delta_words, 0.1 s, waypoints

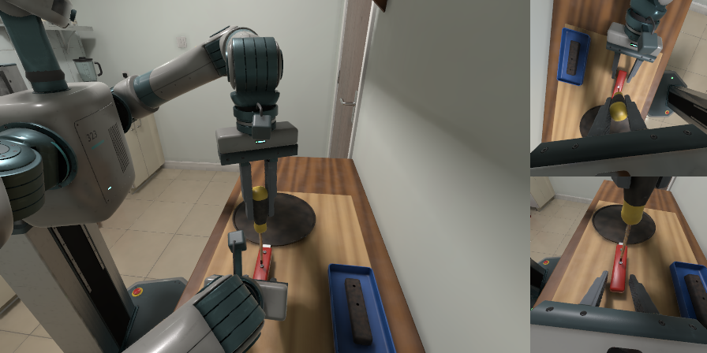R -23 455 346, 10 70 70, 99 0 -15, 50. L -17 292 386, 0 100 0, -96 0 -27, 29. Base. Camera 505, -1 49 87, 100 2 0

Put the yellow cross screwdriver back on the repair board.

R left 1 up 23 near 19 tipaway 0 L right 4 up 16 away 20 ccw 28 close 29 B500500500
